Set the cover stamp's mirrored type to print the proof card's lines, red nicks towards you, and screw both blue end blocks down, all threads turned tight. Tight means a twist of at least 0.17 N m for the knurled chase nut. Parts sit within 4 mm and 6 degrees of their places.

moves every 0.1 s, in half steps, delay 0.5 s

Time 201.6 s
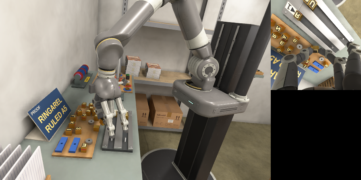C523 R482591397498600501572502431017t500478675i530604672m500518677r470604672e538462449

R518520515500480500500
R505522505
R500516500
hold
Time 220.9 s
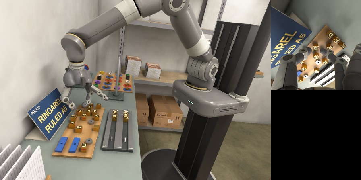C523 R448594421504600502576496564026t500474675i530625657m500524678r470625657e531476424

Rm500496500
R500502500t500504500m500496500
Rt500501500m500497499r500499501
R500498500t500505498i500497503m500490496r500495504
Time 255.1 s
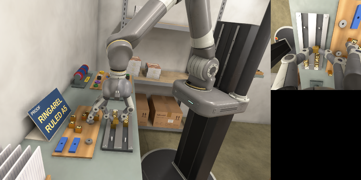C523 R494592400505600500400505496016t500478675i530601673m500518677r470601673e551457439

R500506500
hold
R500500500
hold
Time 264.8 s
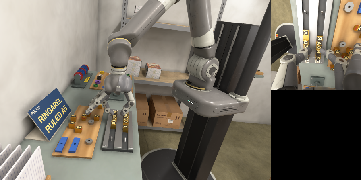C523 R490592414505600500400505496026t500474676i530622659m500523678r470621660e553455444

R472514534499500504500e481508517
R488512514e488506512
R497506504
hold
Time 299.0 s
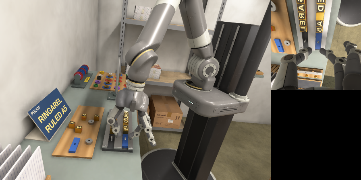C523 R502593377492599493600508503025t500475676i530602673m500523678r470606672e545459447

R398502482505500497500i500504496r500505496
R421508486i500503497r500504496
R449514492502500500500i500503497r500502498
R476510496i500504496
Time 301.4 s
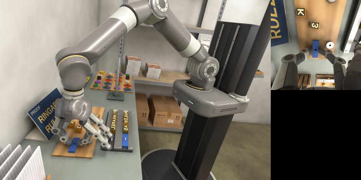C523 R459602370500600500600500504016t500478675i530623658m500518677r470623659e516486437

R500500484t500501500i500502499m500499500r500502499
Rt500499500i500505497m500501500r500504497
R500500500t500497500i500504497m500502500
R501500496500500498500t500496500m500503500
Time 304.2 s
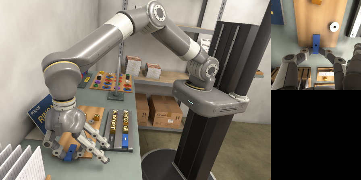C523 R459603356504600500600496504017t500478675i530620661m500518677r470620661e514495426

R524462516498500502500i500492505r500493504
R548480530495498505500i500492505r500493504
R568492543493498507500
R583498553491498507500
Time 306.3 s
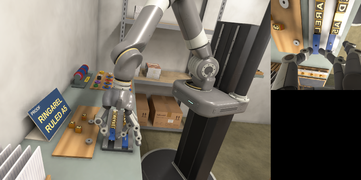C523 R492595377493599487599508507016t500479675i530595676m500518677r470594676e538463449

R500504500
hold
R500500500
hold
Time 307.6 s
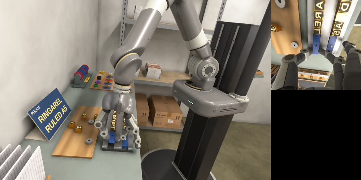C523 R492598377493599487599508506016t500479675i530595676m500518677r470594676e536464448

hold
hold
R500500502t500506498m500492497
Rt500499500m500499500
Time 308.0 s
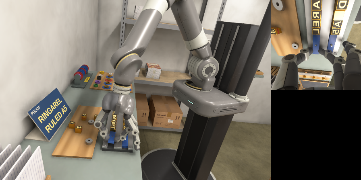C523 R492598377492599487600508500016t500479675i530595676m500518677r470594676e537464447

Rt500498500m500501500
R500496502t500497500m500502500
R500488502
R502480500t500499500i500504498m500502500r500504498
R500478500t500499500i500515492m500503500r500515493
R500482500t500499500i500517491r500522488
R500488500i500516490r500519488
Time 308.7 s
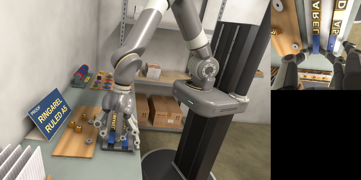C523 R491598377492599488600508499019t500477675i530595676m500520678r470594676e537463447

Rt500499500i500515489r500515489
Ri500512491r500509492
Ri500508493r500506495
Rt500499501m500501501
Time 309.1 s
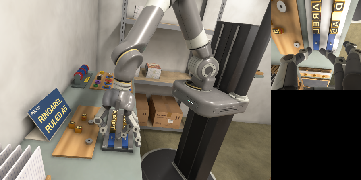C523 R491595378492599488600508499023t500475675i530600674m500522678r470600674e539462448

Rt500490504m500510503
Rt500468507m500531506
Rt500448504i500501499m500552503
Rt500444497m500552497
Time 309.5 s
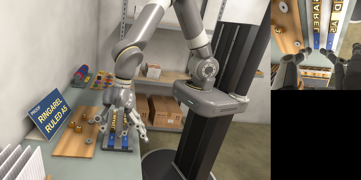C523 R492593377492599488600508499026t500475675i530621660m500523678r470621660e540461449

Rt500462494m500537494
Rt500479494m500518495
Rt500490496
hold
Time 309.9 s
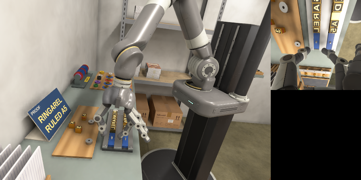C523 R491593377492599488600508499049t500464680i530624657m500536682r470624657e540461449

Rt500502499m500496500
R494500499502508500500t500511499m500488500
R488502498502516498500m500489500
R484502498502522498500t500510499m500490499
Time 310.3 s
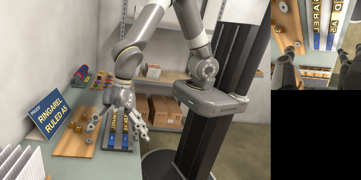C523 R491593377492599488600508499152t500412678i530624657m500589679r470624657e540461449

R482502499503528496500t500508499m500490499
R480500497503534496500t500507500m500489500
R478502499505536497500t500507500m500488500
R476502498505536497500t500507500m500488500
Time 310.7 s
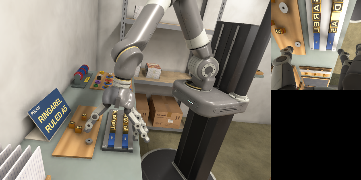C523 R491593378492599488600508496148t500413677i530624657m500584679r470624657e540461448

R476502498503536496500t500507500m500488500
R476502498503536496500t500508500m500488500
R476502498503536496500t500508500m500488500
R474500496501536496500t500509500m500488495
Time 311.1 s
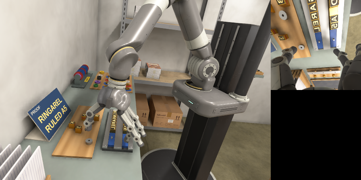C523 R487594377492599492597506475122t500424676i530624657m500570678r470624657e538463445

R476500498501536496500t500509499m500488489
R476502498501536496500t500510499m500487483
R476502498501534496500t500510500m500489487
R478502499501532496500t500510499m500489493
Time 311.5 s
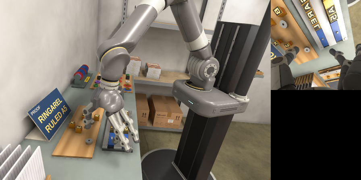C523 R482594377494600497586504449100t500432676i530624657m500555678r470624657e536466441

R480502499501530496500t500512492m500497498
R482500499501526496500t500512488m500495500
R486502500500518498500t500512484m500497500
R494500499500510500500t500511489
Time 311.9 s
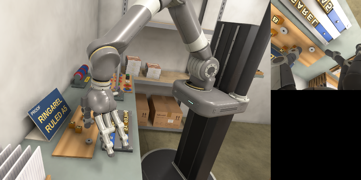C523 R476594376496600499568502427072t500442676i530624657m500538667r470624657e533469437

Rt500509494
Rt500507498
Rt500495505i500499501m500497499
Rt500495502i500501500m500499500
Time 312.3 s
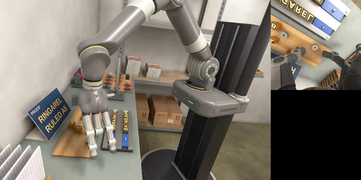C523 R472595376500600500549500413049t500457669i530624657m500529660r470624657e530472435

R500502500t500503499
R498512500m500501500
R498524502i500499501m500501500
R500536502
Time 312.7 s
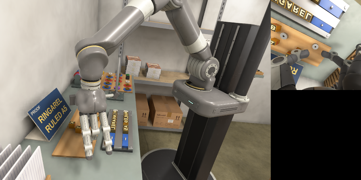C523 R471595376500600500545500411034t500469657i530624657m500527660r470624657e530472434

R502540500t500501500
R500536498
R500530500
R500520502
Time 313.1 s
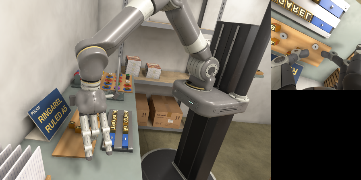C523 R471596376500600500546500411033t500469658i530626656m500526660r470624657e529473434

R502510500t500504500m500496500
Rt500505500m500495500
R500500500m500495500
Rt500504500m500495500
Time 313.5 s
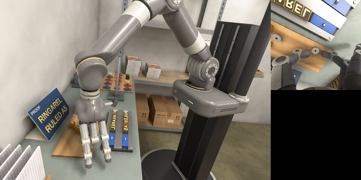C523 R471604376500600500545500411032t500471658i530625657m500526660r470624657e526476433

Rm500496500
Rt500503500m500499500
Rt500500499m500498499
Rt500501498i500497502m500495498r500495504
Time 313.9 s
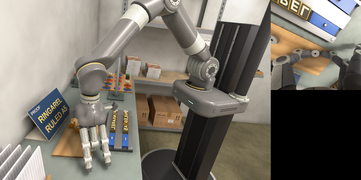C523 R471607376500600500546500411026t500474658i530625657m500523660r470624657e525477432

Rt500503497i500492506m500492496r500493506
Ri500493506r500492506
Rt500505498i500492506m500493497r500492506
R500498500i500492506r500492506
R500490500i500492506r500492505
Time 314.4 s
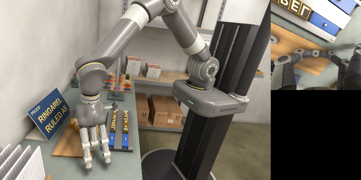C523 R471607376500600500546500411020t500476658i530625657m500520660r470624657e525477432

R500462500i500492505r500492505
R504438501498496500500i500492505r500492505
R521440505500478500500i500492505m500493497r500492505
R543460513500454498500i500492504r500492505
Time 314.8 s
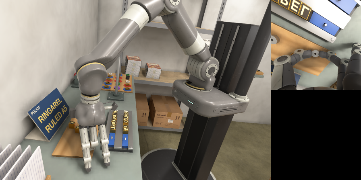C523 R471607376500600500546500411018t500477657i530615665m500518659r470614665e525477432

R564480516500428498500
R578494522500414500500
R570504519500424500500i500496502
R550512514500444500500
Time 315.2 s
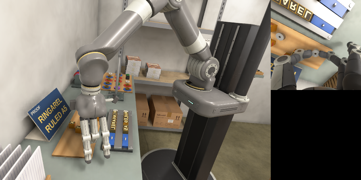C523 R472598376499600499549500413018t500477658i530605671m500518659r470605671e528474434

R527526508500470498500
R510532504
R500524500
hold
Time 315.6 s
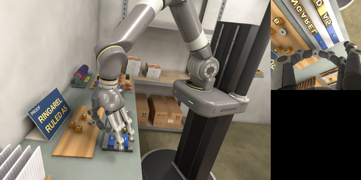C523 R486594380500600499588500452018t500477658i530598675m500518659r470598675e535466441

R500500500
hold
hold
R500504500
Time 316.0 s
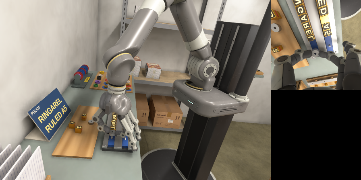C523 R491599382501600500595499470018t500477658i530595676m500518659r470598676e535465443

R500506502
R500506502
R500506500
R500506500
R500506500
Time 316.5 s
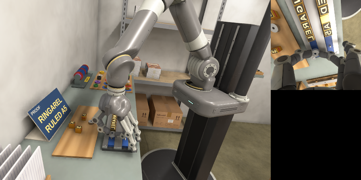C523 R491600381501600499595499469018t500477658i530595676m500518659r470598676e534466443

R500506500
R500504500
hold
R500500502
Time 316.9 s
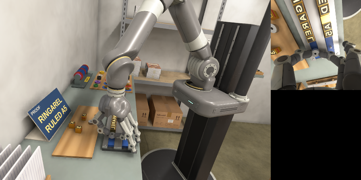C523 R491602382501600499595499469018t500477658i530595676m500518659r470598676e534467442

hold
hold
Rt500502499m500496498
Rt500500501m500499500
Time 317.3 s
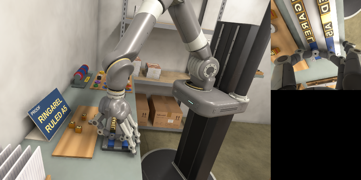C523 R491603382501600500595499469018t500477657i530595676m500518660r470598676e533467442

Rt500498500m500501500
Rt500497500m500502500
Rt500496500m500504500
Rt500495500i500508496m500506500r500508496
Rt500497500i500517491r500515491
Ri500517490r500514491
Ri500515490r500512492
Ri500512491r500512491
Ri500511491r500510491
R500498500r500507494
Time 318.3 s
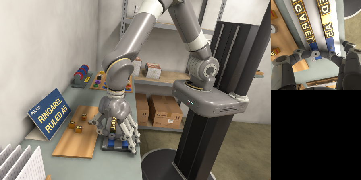C523 R491603382501600500595499469027t500473658i530597676m500523660r470600675e533467442

R500480500r500504496
R500452500i500502498r500505496
R500444502500508500500
R495460505502524500500
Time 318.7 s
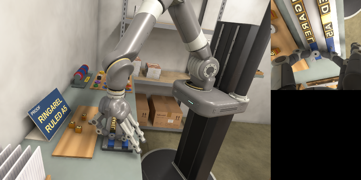C523 R491603382501600499595499469032t500471657i530617663m500526660r470617663e533467442

R488480510502548500500r500501499
R481492515500574500500
R481498519500590500500
R478500523500596500500
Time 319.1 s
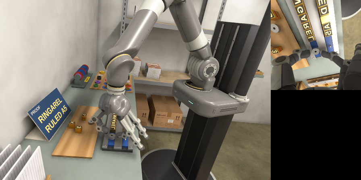C523 R491598382501600499595499469032t500471657i530624658m500526660r470622659e536465443

R479500521500598500500
R478500523500598500500
R478500523500598500500
R479500521500598500500
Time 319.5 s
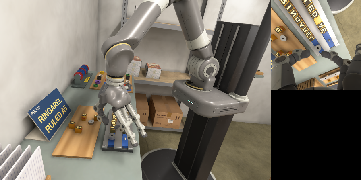C523 R489592384500600500578500437032t500471657i530624657m500526660r470625657e540462443

R479500521500598500500
R479500521500598500500
R481500521500598500500
R480500523500598500500
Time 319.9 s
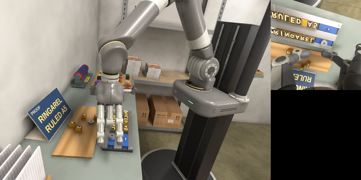C523 R484592389500600500513500401032t500471658i530624657m500526660r470625657e542461441

R478500523500598500500
R479500521502598500500
R479500521502596500500
R479500521500596500500
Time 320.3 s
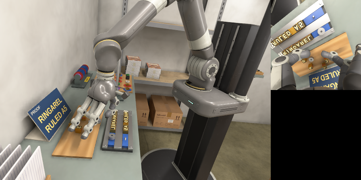C523 R479592394500600500440500420032t500471658i530624657m500526660r470625657e543461438

R479500521500598502500
R479500521500598502500
R479498521500596500500
R479500521500596500500
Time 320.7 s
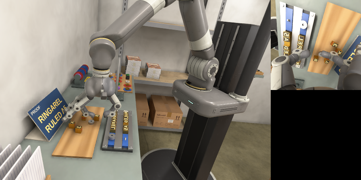C523 R474592399500600500401500484032t500471658i530624657m500526660r470625657e544462434

R483512518500582500500
R488530512500556500500
R493532507502530500500
R495518503502512500500
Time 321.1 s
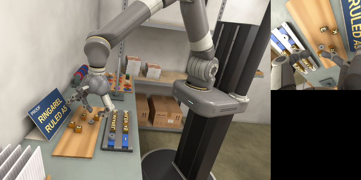C523 R469592403500600500418500557032t500471658i530625657m500526660r470625657e544463430

R500504500500502502500
hold
hold
R500500500
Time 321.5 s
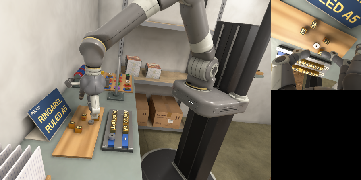C523 R466595407500600500465500594032t500471658i530625657m500526660r470625657e542466426

hold
R500512500
R502532500
R502542500
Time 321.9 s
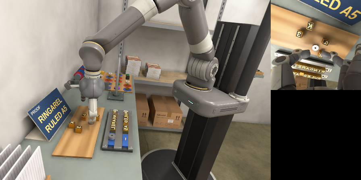C523 R465597407500600500471500596032t500471658i530625657m500526660r470625657e541467425

R500538502
R500526500
R500514500
Rt500505500m500495500
hold
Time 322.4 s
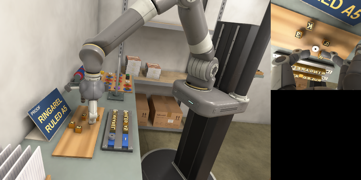C523 R465601407500600500470499595032t500471658i530625657m500526660r470625657e540469424

R500500500m500495500
Rt500503500m500495500
Rt500503500m500496500
Rt500498500m500499500
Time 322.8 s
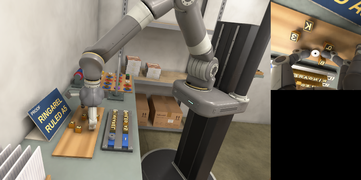C523 R465607407500600501470499595032t500471658i530625657m500526660r470625657e537472422

Rt500500499i500498502m500497498r500498502
Rt500502498i500493506m500494496r500494505
Rt500504498i500493506m500493496r500493506
Ri500492506m500495498r500493506
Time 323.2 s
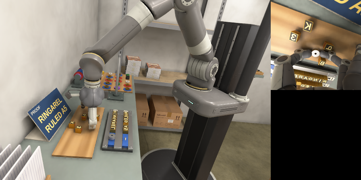C523 R465607407500600500470499595022t500476658i530625657m500521660r470625657e537472422

R500498500t500505498i500492506m500494498r500492506
Ri500492506r500492506
R500480500i500492505r500492506
R502450500i500492505m500493498r500492505
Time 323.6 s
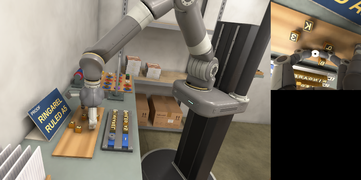C523 R465607407500600500470499595019t500476657i530621660m500518659r470621660e537472422

R511436496498508500500i500492505r500492505
R525448484498522498500i500492505
R547470469500540498500i500492505r500493504
R570488452502558500500i500492504
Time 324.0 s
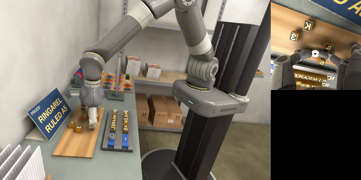C523 R465606408500600501470499596018t500476657i530614666m500518659r470614665e538471422

R588496443500570500500
R592500441500576500500i500496502r500496502
R590502443500576498500i500497501
R590500441500576498500
